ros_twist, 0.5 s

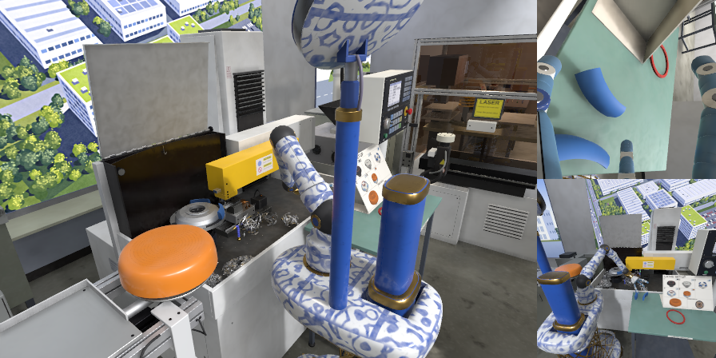R 321 -471 238, -34 -77 -54, -90 10 43, 142, tips 0 -82 147, 71 41 147, -71 41 147. Base. Camera -376 817 947, 59 -71 -38, -78 -63 -4

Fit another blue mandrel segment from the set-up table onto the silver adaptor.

twist: {linear: {x: -0.024, y: -0.011, z: -0.004}, angular: {x: 0.01, y: 0.01, z: -0.08}}
gripper: {position: 0.142}
thumb: {thumb_x: 0.000, thumb_y: 0.000, thumb_z: 0.000}
index: {index_x: 0.000, index_y: 0.000, index_z: 0.000}
middle: {middle_x: 0.000, middle_y: 0.000, middle_z: 0.000}
cmd_vel: {linear: {x: 0.000, y: 0.000}, angular: {z: 0.000}}
